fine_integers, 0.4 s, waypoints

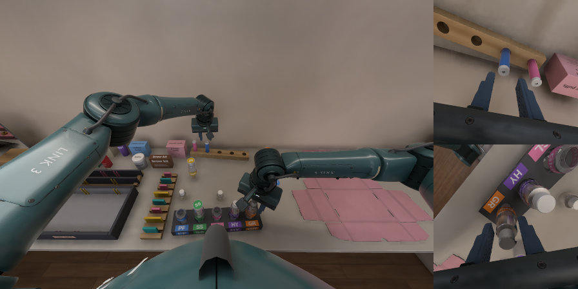R 337 -121 940, 1 0 -100, 53 85 1, 38. L 661 53 968, 30 3 -95, -7 100 1, 33. Base. Head 0 41. Camera 113 0 1407, 75 0 -66, 0 -100 0
33701,-12060,94013,8633,30145,101,3829,66138,5253,96798,-927,28394,265,3333,0,0,0,-11,7224

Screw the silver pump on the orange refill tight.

33741,-12050,94040,-4703,30990,73,3829,66139,5257,96803,-927,28393,264,3333,-2,-18,-1,-13,7216
